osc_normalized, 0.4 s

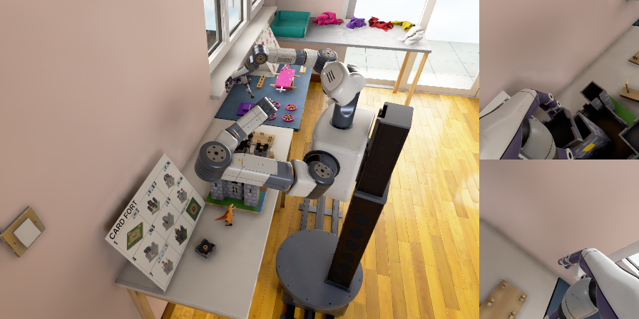R 617 -317 272, 0 0 -100, 98 22 0, 96, tips 15 -13 123, 24 104 125, 6 106 125, -10 40 66, -21 39 60. L 419 59 260, 0 0 -100, -100 -4 0, 55, tips 15 -12 125, 24 -81 125, 6 -81 125, -10 -42 57, -22 -41 51. Base. Camera -45 977 1060, 35 -67 -65, -90 -44 -2

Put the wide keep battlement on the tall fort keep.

[0.000, 0.000, 0.000, 0.000, 0.000, 0.000, -1.00, 0.000, 0.000, 0.000, 0.000, 0.000, 0.000, 0.000, 0.000, 0.000, 0.000, 0.000, 0.000, 0.000, 0.000, 0.000, 0.027, -0.041, -0.120, 0.003, 0.000, 0.149, 0.17, 0.000, 0.000, 0.000, 0.000, 0.000, 0.000, 0.000, 0.000, 0.000, 0.000, 0.000, 0.000, 0.000, 0.000, 0.000, 0.000, 0.000, 0.000]
